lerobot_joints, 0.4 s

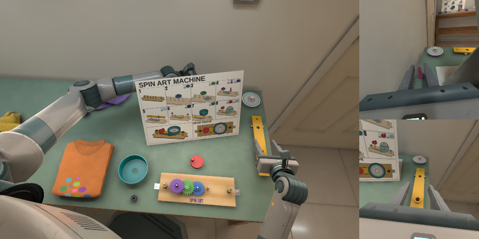R joints 12 21 0 112 -139 67 -17, 680 -261 62, 75 38 -55, 45 -89 0, 62. L joints 59 26 -70 69 -104 22 -15, 859 53 71, 63 -63 -46, -70 -71 0, 31. Torso joints 632. Base. Camera 217 -143 832, 43 27 -86, 52 -86 -2
{"right_j1.pos": 11.9, "right_j2.pos": 20.6, "right_j3.pos": 0.3, "right_j4.pos": 111.7, "right_j5.pos": -139.5, "right_j6.pos": 67.4, "right_j7.pos": -16.9, "right_grip.pos": 49, "left_j1.pos": 58.9, "left_j2.pos": 26.4, "left_j3.pos": -70.3, "left_j4.pos": 68.9, "left_j5.pos": -104.1, "left_j6.pos": 22.2, "left_j7.pos": -14.9, "left_grip.pos": 24, "t1.pos": 632.1, "forward.pos": 0.0, "left.pos": 0.0, "turn_left.pos": 0.0}

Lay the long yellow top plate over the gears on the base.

{"right_j1.pos": 11.9, "right_j2.pos": 20.6, "right_j3.pos": 0.3, "right_j4.pos": 111.7, "right_j5.pos": -139.4, "right_j6.pos": 67.4, "right_j7.pos": -16.9, "right_grip.pos": 49, "left_j1.pos": 57.9, "left_j2.pos": 23.6, "left_j3.pos": -70.1, "left_j4.pos": 63.5, "left_j5.pos": -98.5, "left_j6.pos": 20.8, "left_j7.pos": -22.6, "left_grip.pos": 22, "t1.pos": 632.2, "forward.pos": 0.0, "left.pos": 0.0, "turn_left.pos": 0.0}
